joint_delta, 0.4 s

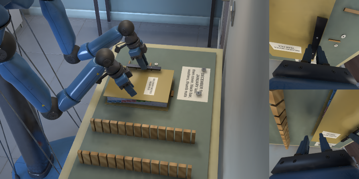R joints -29 11 123 0 -110 0, 478 2 159, 37 20 -91, -47 88 0, 36. L joints 6 2 124 2 -106 -5, 485 248 99, 34 0 -94, 0 100 0, 20. Torso joints 668. Base. Camera 792 -1097 1214, -19 71 -68, 98 21 -6

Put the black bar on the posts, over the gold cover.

L500492489500519499480 B500500500
